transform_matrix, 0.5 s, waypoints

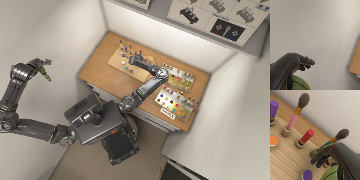R 440 -506 52, 0 0 -100, 53 -85 0, 41, tips 15 19 124, 24 75 125, 6 75 126, -10 40 66, -21 39 59. L 401 128 535, 0 0 -100, -100 0 0, 96, tips 15 12 123, 21 -106 124, 4 -106 125, -13 -107 122, -28 -104 102. Base. Camera -180 -152 1304, 28 -15 -95, -48 -88 0
right matrix: 0.847 0.531 0.000 0.440 0.531 -0.847 -0.002 -0.506 -0.001 0.002 -1.000 0.052; gripper: 0.041; thumb: 0.015 0.019 0.124; index: 0.024 0.075 0.125; middle: 0.006 0.075 0.126; ring: -0.010 0.040 0.066; little: -0.021 0.039 0.059
left matrix: -0.004 -1.000 0.000 0.401 -1.000 0.004 -0.004 0.128 0.004 0.000 -1.000 0.535; gripper: 0.096; thumb: 0.015 0.012 0.123; index: 0.021 -0.106 0.124; middle: 0.004 -0.106 0.125; ring: -0.013 -0.107 0.122; little: -0.028 -0.104 0.102
base: 0.000 0.000 0.000

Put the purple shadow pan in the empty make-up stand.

right matrix: 0.848 0.531 0.000 0.440 0.531 -0.848 -0.003 -0.503 -0.001 0.002 -1.000 0.031; thumb: 0.015 0.018 0.125; ring: -0.010 0.040 0.065
